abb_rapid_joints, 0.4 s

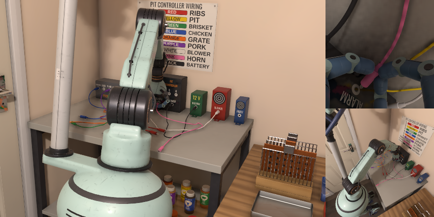R joints -19 38 80 -3 42 -94, 581 211 22, 18 8 -98, -41 91 0, 5, tips 0 -16 132, 5 4 131, -8 6 130. Torso joints 237. Base. Camera -882 -491 529, 87 39 -30, 42 -90 4
MoveAbsJ [-18.9,38.3,79.5,-2.8,41.8,-93.6], vmax, fine, tool0;
g_MoveTo 5.3;
Set_thumb [0.0,-16.0,131.8];
Set_index [4.6,3.9,130.7];
Set_middle [-8.0,6.0,129.8];
Set_torso [236.5];
Set_base [0.0,0.0,0.0];

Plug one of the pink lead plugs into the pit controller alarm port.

MoveAbsJ [-18.5,39.1,78.5,-2.2,40.6,-94.4], vmax, fine, tool0;
g_MoveTo 0.0;
Set_thumb [0.0,-4.7,124.3];
Set_index [-0.4,-7.1,124.4];
Set_middle [-3.9,-1.1,124.7];
